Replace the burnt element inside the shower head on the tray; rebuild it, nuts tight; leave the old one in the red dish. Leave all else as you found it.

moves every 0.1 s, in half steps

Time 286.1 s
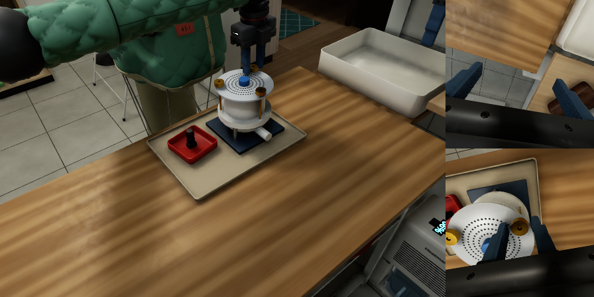C544 R519614444500600499573500569037e412557380 L606575403500600500575500566110e613539529

R499498503500462500500
hold
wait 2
R502498503500500500477
hold
R499496503
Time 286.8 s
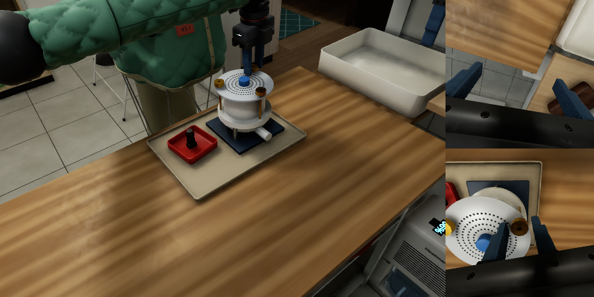C544 R519614444500600499567500574035e412558380 L606575403500600500575500566110e613539529

hold
R499496503498502501500
R499496503498534501500e507500500
R499496503500578500500
R499496503500606500500e501476509
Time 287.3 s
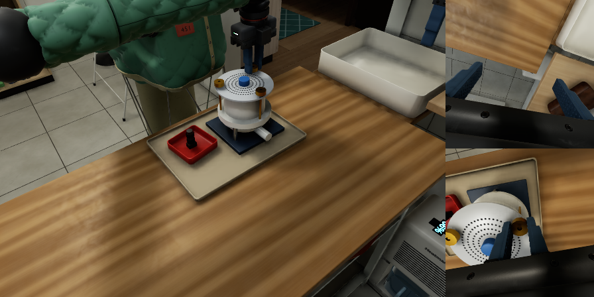C544 R519614444500600499584500554024e412555381 L606575403500600500575500566110e613539529

R499496503500614500500e503476510
R499496503500616500500e502474511
R500496504500616500500e500470512
R500496504500616500500e501470513
R500496504500616500500e501470513
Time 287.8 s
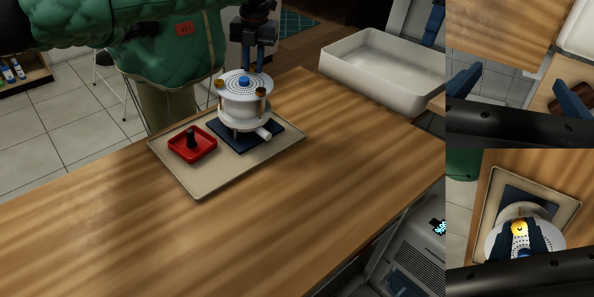C544 R519614444499600500589500455024e410546384 L606575403500600500575500566110e613539529

R500496504500616500500e502468515
R500496504500618500500e502466515
R500496504500614500500e502468515
R500496504500614500500e501466518
R500496504500618500500e503464521
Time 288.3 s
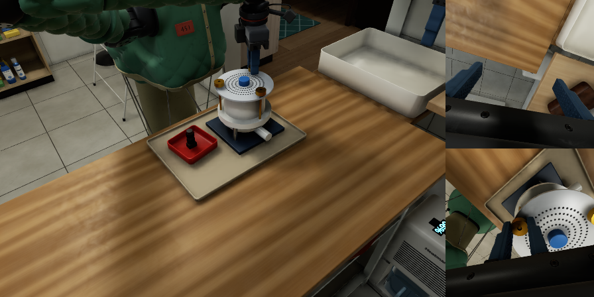C544 R519614444500600501506501400024e408536389 L606575403500600500575500566110e613539529

R500496504500616500500
R500496504500616500500e505462523
R500496504500616500500
R499496503500614500500e507460526
R501496502500616500500
